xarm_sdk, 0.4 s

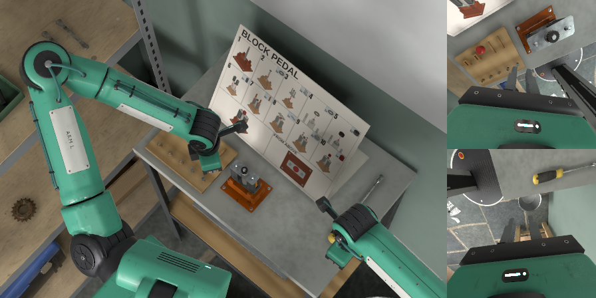R 425 -145 203, -1 1 -100, 100 0 -1, 29. L 415 261 131, 0 -1 -100, -60 -80 0, 19. Base. Camera -24 -319 1857, 26 31 -91, 65 -75 -7
right.set_servo_cartesian([425.3, -144.8, 203.0, -179.3, -0.5, 90.1])
right.set_gripper_position(222)
left.set_servo_cartesian([415.3, 261.0, 130.8, 179.9, -0.4, -37.1])
left.set_gripper_position(147)
base.move(0.0, 0.0, 0.0)

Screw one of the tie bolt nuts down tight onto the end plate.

right.set_servo_cartesian([425.4, -144.2, 202.9, -179.3, -0.5, 90.1])
left.set_servo_cartesian([399.3, 282.6, 76.1, 179.8, -0.3, -3.6])
base.move(0.2, 0.1, 0.0)
